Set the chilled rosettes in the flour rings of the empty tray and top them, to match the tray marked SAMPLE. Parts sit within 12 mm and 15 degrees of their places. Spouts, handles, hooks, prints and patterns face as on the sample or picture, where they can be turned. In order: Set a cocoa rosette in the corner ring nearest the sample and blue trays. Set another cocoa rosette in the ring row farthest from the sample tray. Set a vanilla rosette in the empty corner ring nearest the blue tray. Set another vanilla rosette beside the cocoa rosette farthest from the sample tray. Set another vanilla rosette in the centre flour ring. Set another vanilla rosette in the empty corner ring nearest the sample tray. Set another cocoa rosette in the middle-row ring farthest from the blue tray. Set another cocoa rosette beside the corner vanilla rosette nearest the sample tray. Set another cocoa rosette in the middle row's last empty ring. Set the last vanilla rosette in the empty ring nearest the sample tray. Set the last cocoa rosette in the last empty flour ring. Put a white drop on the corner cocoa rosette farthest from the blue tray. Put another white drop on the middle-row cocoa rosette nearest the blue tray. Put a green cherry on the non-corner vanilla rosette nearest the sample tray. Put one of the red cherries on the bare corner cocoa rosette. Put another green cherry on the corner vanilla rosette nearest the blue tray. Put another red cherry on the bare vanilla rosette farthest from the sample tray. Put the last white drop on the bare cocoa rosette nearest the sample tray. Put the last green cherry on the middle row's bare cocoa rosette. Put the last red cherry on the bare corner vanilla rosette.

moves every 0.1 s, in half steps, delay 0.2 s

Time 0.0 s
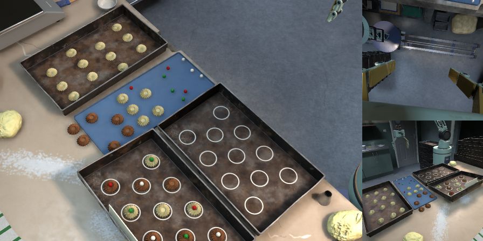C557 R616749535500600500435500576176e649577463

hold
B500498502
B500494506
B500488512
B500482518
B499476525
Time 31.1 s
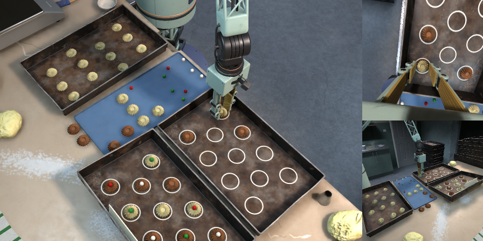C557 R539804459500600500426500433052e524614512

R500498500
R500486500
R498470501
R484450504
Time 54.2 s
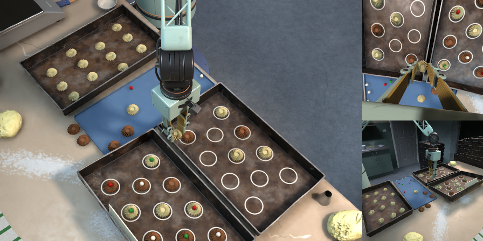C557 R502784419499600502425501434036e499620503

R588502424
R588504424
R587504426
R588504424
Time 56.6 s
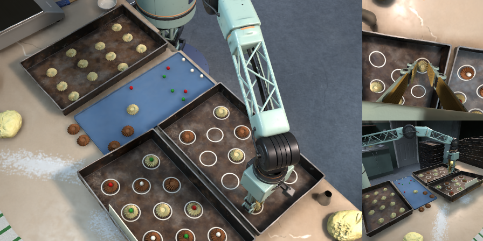C557 R560804370500600500424500435036e531688480

hold
R500500500
hold
R500492500
R498476501
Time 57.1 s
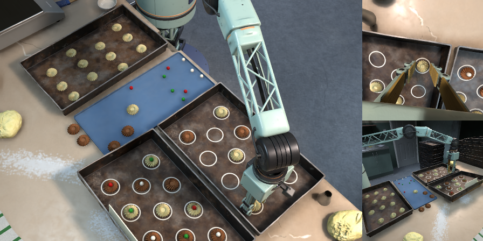C557 R560804370500600500424500435052e531688480

R495450503
R488428505
R471412512
R451408523
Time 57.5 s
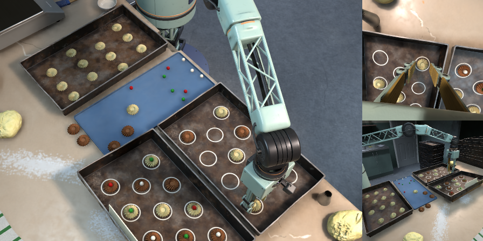C557 R559795370500600500424500435052e530680481

R430414531
R413432538
R401454543
R396470546
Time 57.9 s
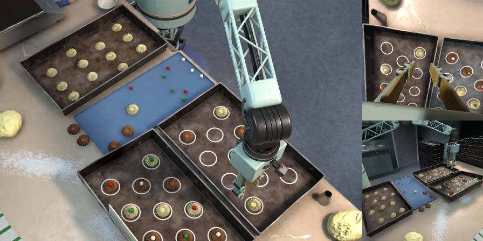C557 R549780375500600499424499435052e525663485

R394482547
R391494549
R391496549
R391498549
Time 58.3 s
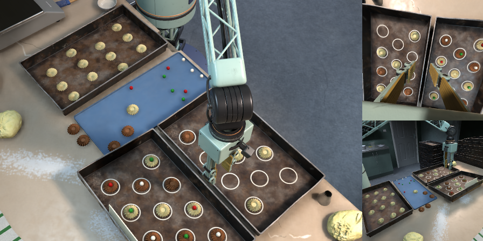C557 R527774384501600499424500435052e513642491

R392500547
R391500549
R389500548
R389498548
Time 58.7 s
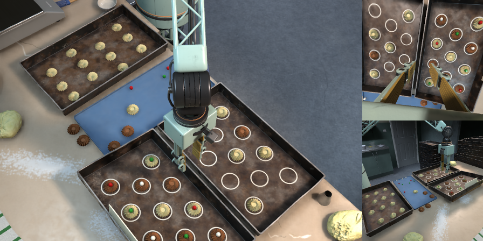C557 R502774396501600499424500435052e497628498

R392500547
R394500547
R391500549
R391500549503502503500
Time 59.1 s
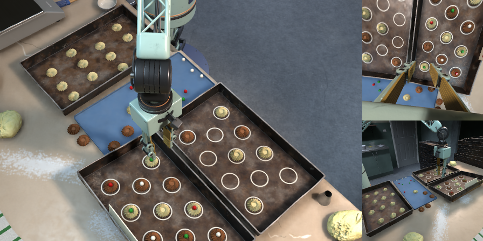C557 R480774406501600499424500435052e484621503

R392500547
R394500547
R399512545
R415534539
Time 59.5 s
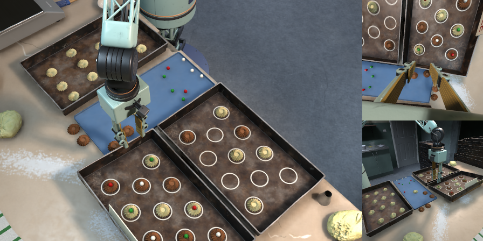C557 R458774415501600500424500435052e471616507

R440562526
R469580514
R488576505
R498566501
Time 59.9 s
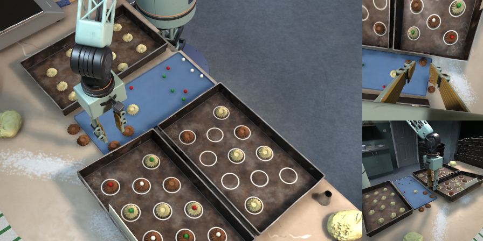C557 R444785421501600500424501435052e462620506

R500546500
R502530501
R502518501
R500512500
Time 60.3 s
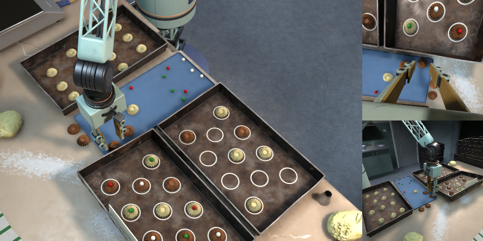C557 R444795422500600501424501435052e461626502

R500508500
hold
hold
hold
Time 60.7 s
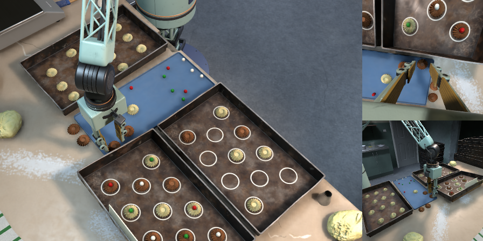C557 R444797422500600501424500435052e461627501

hold
R500516500
R501530498
R501536498
R501522498
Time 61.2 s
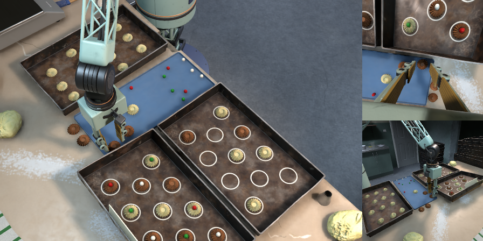C557 R444798422500600500424500435052e461628501

R500510500
hold
hold
R500500500498500499483
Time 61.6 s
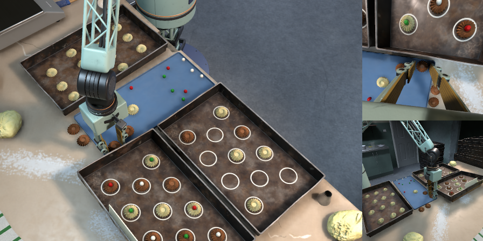C557 R444803421500600501424500435052e461631499

hold
R499500502500500500500
hold
hold
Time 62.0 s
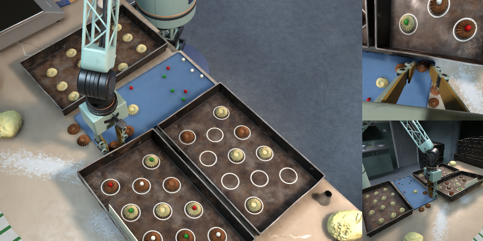C557 R444803421500600500424500435043e461631499

hold
hold
R501484498
R501466498
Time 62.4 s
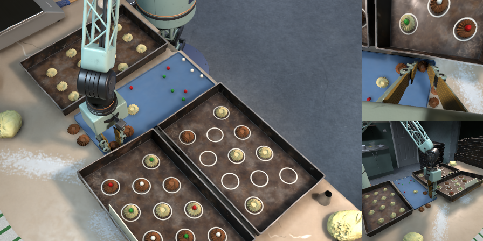C557 R444803422500600500424500435037e461631499

R502440501
R504422501
R509404498
R518398495
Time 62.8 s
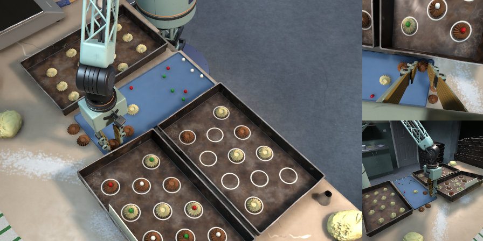C557 R444795422500600500424500435037e462624503

R545418489
R572444484
R597476477
R608494474
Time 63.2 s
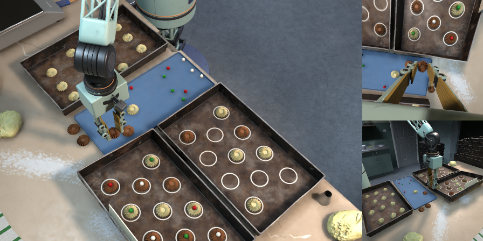C557 R448778421500600499424499435037e466616509

R613502474
R610502475
R610500475
R613500474
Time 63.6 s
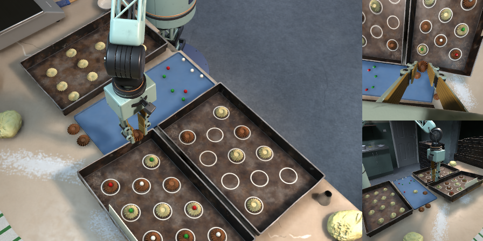C557 R469775416499600500424500435037e478616507

R612500475
R610500475
R610502475
R610502475
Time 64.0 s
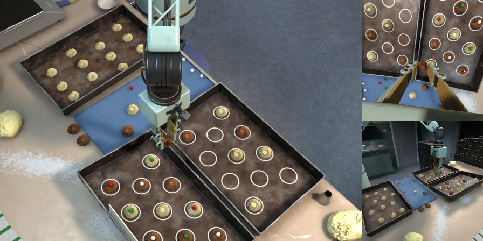C557 R492774410499600501424499436037e492618504

R610500475
R610500475
R612502475
R613502473
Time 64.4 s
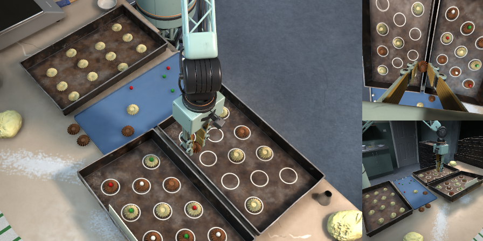C557 R518774405499600501424500435037e508625501

R610506475
R608516474
R606528476
R601542476
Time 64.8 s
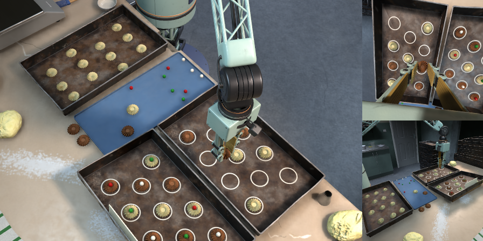C557 R538775400499600501424500436037e518630499

R588560479
R572572482
R552578488
R533576493
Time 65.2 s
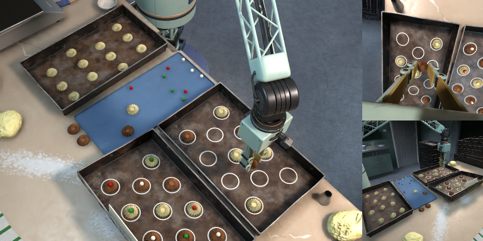C557 R561785395498600501424500435037e533647493

R516564496
R506550495
R501534498
R500522500
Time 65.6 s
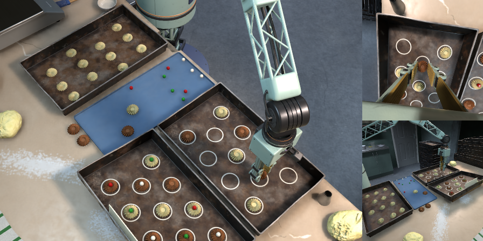C557 R567798394499600501424500435037e537655491

R500512500
R500508500
R500504500
hold
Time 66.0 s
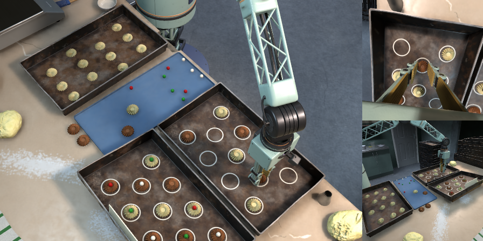C557 R567803393500600500424500435037e537658490

hold
R500500500500500500516
hold
hold
hold
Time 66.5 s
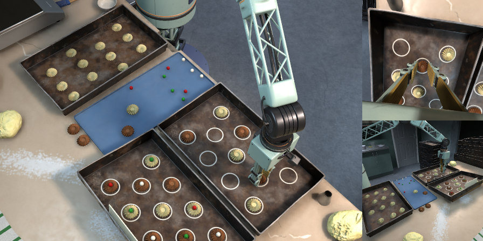C557 R567804393500600500424500435037e537658490

hold
hold
R499492502
R498476501
R493454502500502500500
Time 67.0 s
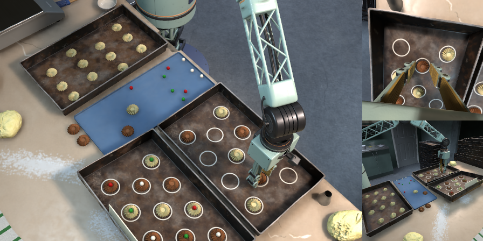C557 R567804393500600500424500435053e537658490

R487432502500504500500
R471418506500510500495
R448412512500516500500
R424420517502522501500
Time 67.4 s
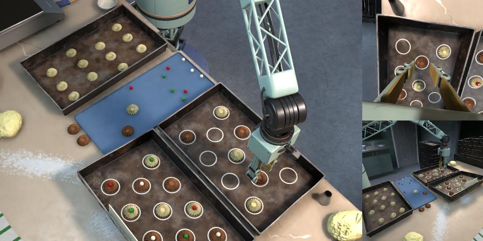C557 R565793394500600499422500437053e535652492

R408436520502526499500
R399456522504528499500
R392470524504530501500
R388484525503532503500
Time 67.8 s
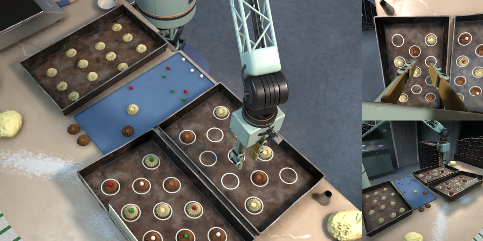C557 R547777398501600499412500453048e523633498

R387494527501534502500
R386498526502534501500
R386500526502532501500
R386500526503532503500
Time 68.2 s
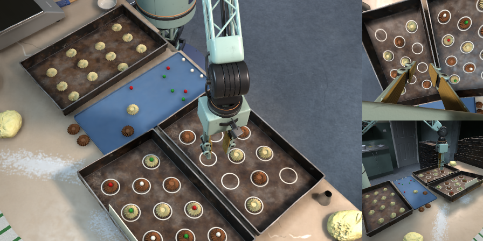C557 R524775403501600499403501475048e509624501

R387500526503532503500
R387500527501532502500
R386500524501532502500
R388500525501532502500
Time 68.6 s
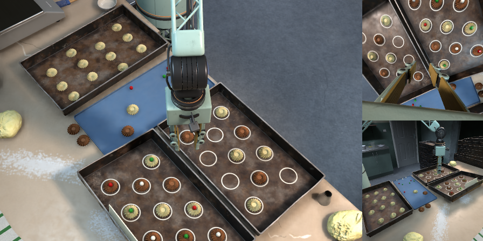C557 R503775408501600500400501495048e499620503

R388502525503532503500
R387500526501532502500
R387498526501532502500
R387498526501532502500
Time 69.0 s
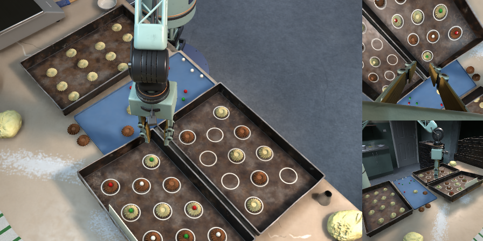C557 R480775413501600500402501518048e486617505

R387500526501532502500
R387502526501532502500
R387504526501532502500
R388510525501532502500
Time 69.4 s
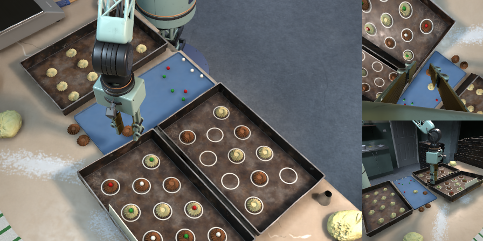C557 R457775419501600499409501541048e472615508

R390518525501532502500
R394528524501530502500
R401542522501528502500
R418554517499524502500
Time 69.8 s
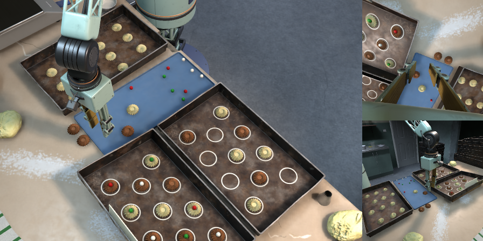C557 R431778425501600500422501563048e455616511

R438564512499518502500
R462562509499512504500
R480554504499506504500
R493542504
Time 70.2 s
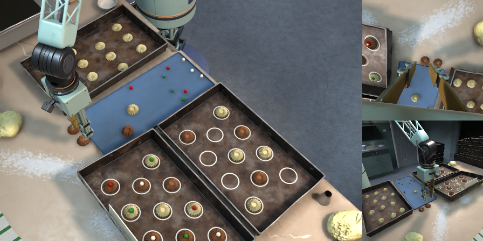C557 R418789428502600500431501572048e446622509

R496528501499502502500
R500520500
R500512500
hold
